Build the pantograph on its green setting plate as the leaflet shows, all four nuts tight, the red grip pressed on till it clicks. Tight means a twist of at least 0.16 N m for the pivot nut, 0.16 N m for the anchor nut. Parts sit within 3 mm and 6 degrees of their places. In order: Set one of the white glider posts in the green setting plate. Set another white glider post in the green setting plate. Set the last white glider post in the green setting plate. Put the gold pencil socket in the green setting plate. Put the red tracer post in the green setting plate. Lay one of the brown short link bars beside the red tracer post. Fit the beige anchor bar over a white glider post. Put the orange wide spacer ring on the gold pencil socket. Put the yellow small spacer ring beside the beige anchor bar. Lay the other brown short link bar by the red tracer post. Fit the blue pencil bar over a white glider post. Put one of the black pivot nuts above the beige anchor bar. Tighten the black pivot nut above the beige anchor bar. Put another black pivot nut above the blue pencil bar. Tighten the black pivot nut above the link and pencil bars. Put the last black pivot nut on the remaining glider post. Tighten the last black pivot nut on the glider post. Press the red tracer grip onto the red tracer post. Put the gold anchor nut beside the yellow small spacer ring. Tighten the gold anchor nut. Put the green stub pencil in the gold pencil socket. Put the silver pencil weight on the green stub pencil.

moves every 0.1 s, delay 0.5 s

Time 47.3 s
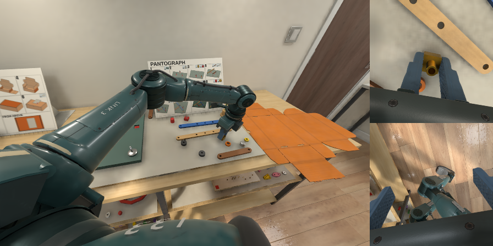C539 R621582237500600500517500402110e615539163 L542601353489598514574499567023e476535330

L448492514500506500500e448490509
L446496514500506500500e447491505
L445499513499506501500
L444500514499505501500
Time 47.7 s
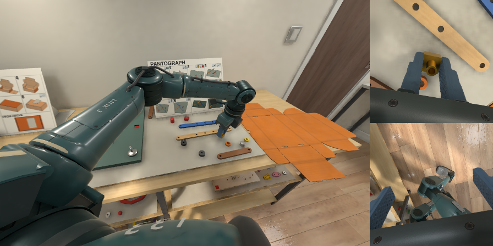C539 R620582237500600500517500402110e615539163 L538595354489598514577499564023e471532331

L445499514500505500500
L445500514500506500500
L445500514500506501500e454500489
L445499514500506501500e456499486
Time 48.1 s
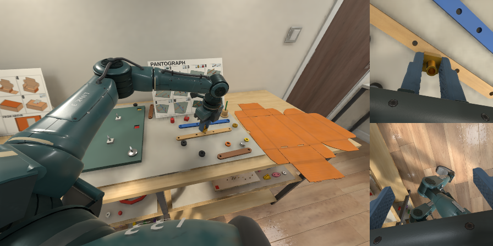C539 R621582237500600500517500402110e615539163 L515593360491598515582499557023e448529334

L445499514500506500500e456501483
L445500513500505500500
L445500514500505501500
L445499514500506501500
